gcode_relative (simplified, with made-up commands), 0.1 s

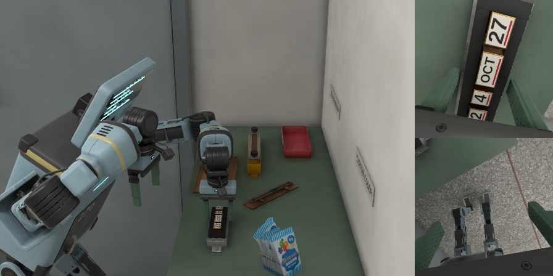R 399 -166 246, 0 0 -100, 0 -100 0, 110. L 531 58 53, 0 0 -100, -97 -24 0, 63. Base. Camera 999 -1322 960, -31 86 -40, 94 33 -3

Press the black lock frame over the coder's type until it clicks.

T2 G91 G1 X-1.0 Y1.0 Z8.8
